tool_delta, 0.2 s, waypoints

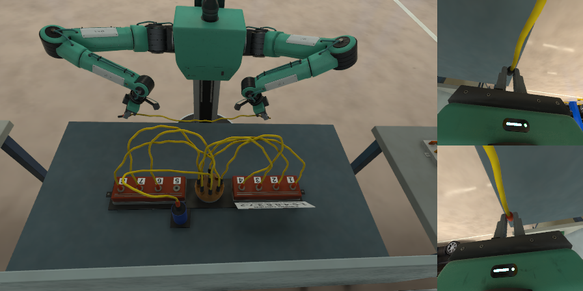R -379 852 764, -54 84 -3, 5 -1 -100, 14. L 292 848 794, 53 85 1, -3 1 100, 14. Base. Camera 945, 6 81 58, 100 -7 0

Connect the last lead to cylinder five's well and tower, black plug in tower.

R486503472500525500486 L485501471499525500486 B500500500
